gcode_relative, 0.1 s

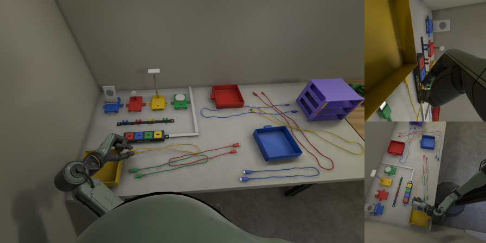R 514 89 67, 9 -71 -70, 100 8 5, 1, tips 19 42 149, 21 70 151, 8 54 76, -14 51 68. Base. Head -17 51. Camera 102 -22 720, 60 -18 -78, -29 -96 0

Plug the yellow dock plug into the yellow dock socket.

G91 G1 X6.2 Y5.2 Z2.8 A0.2 B0.2 C4.4 S0.4
M100 (thumb) 0.0 1.9 -1.0
M100 (index) 0.1 -1.7 -0.6
